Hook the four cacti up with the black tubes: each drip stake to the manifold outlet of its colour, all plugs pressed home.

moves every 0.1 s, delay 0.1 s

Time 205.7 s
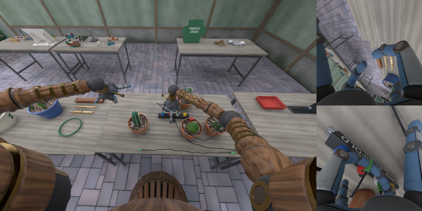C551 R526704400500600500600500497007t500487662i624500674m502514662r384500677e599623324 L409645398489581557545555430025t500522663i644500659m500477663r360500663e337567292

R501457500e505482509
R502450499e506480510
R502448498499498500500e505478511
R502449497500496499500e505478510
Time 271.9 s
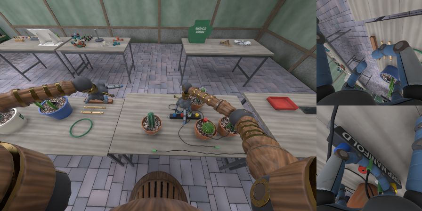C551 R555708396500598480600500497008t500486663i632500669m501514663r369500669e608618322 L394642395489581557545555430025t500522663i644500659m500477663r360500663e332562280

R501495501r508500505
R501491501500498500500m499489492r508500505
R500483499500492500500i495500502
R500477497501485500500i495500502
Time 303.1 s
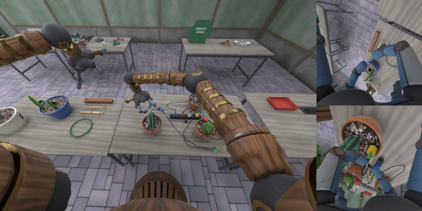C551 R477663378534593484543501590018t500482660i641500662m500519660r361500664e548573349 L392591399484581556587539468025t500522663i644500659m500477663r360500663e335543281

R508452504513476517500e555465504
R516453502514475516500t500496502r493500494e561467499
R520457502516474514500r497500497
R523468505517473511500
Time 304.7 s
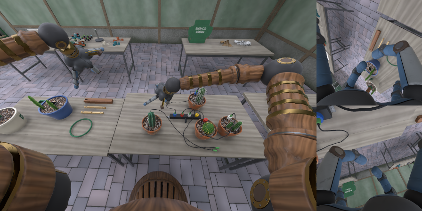C551 R503645395481581556449443565025t500478663i646500657m500522663r355500659e614557335 L390590399484581556586539469025t500522663i644500659m500477663r360500663e334543280

hold
hold
R502499499 L502498498
R502499499
hold
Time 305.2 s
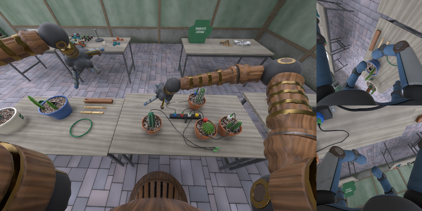C551 R503645395481581556449443565025t500478663i646500657m500522663r355500659e614557335 L391590399484581556586539469025t500522663i644500659m500477663r360500663e334543280

hold
B500499499
B501491492
B502479480
B503466468
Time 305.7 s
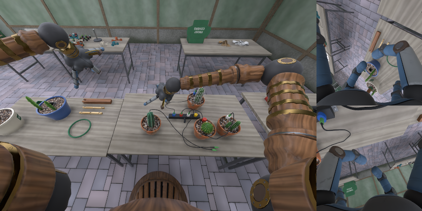C551 R504645395481581556449444565025t500478663i646500657m500522663r355500659e618557335 L392591399484581557587539468025t500522663i644500659m500477663r360500663e337543281

B503455458
B504446450
R503499498500500501500 B504440444
B504438442
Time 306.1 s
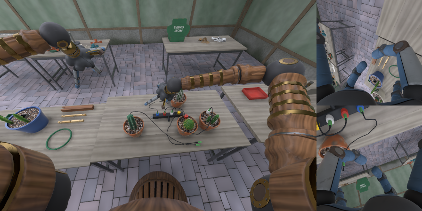C551 R504645395481581556450443565025t500478663i646500657m500522663r355500659e615557334 L392590399484581556586539468025t500522663i644500659m500477663r360500663e335542280

B503438442
B503441444
B503447449
L500499498 B503456457
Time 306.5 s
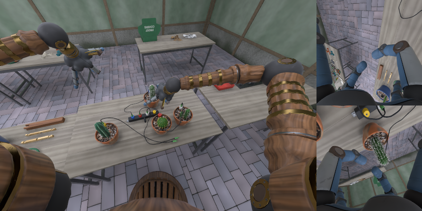C551 R502645394480581556450443565025t500478663i646500657m500522663r355500659e613557335 L390590398483581556586540469025t500522663i644500659m500477663r360500663e333543280

L499500499500500500500 B502466466
B502477478
B501490490
hold
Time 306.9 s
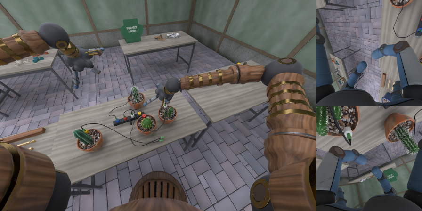C551 R502645395480581556450443565025t500478663i646500657m500522663r355500659e612557335 L390589399483581556586540469025t500522663i644500659m500477663r360500663e331542280

hold
hold
hold
hold
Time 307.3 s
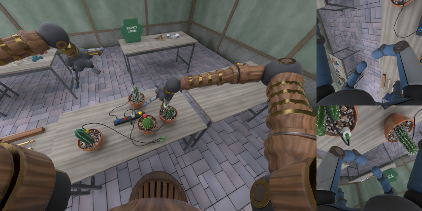C551 R503645395481581556449443565025t500478663i646500657m500522663r355500659e615557335 L391590399484581556586539469025t500522663i644500659m500477663r360500663e335543281

hold
hold
hold
hold
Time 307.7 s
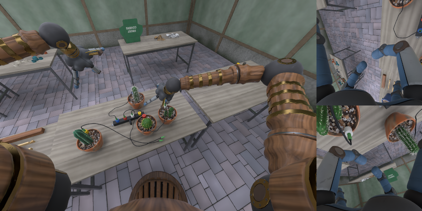C551 R503645395481581556450443565025t500478663i646500657m500522663r355500659e614557335 L391590399483581556586540468025t500522663i644500659m500477663r360500663e334543281

R501499496500497498500
R502499491501492495500
R502502479501485490500
R501507467501479486500e492477502
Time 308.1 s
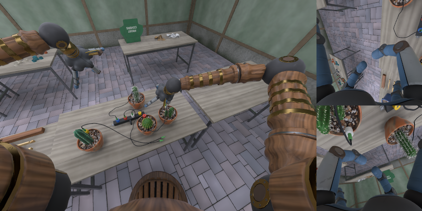C551 R503645390481582554437447558025t500478663i646500657m500522663r355500659e614553335 L391590399484581556586539468025t500522663i644500659m500477663r360500663e334542281

R500511458502475483500e486474504
R499514453502472482500e483475505
R498515452500471482500e479476506
R498516454499471482500e474477507
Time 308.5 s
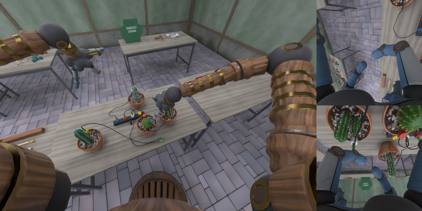C551 R503652371482586548409467524025t500478663i646500657m500522663r355500659e607542337 L391590399483581556586539469025t500522663i644500659m500477663r360500663e334543281

R498516457498470482500 L502499499
R498515461497469482500e475488507
R498514465497469483500e480496507
R500514467497469484500e484502507
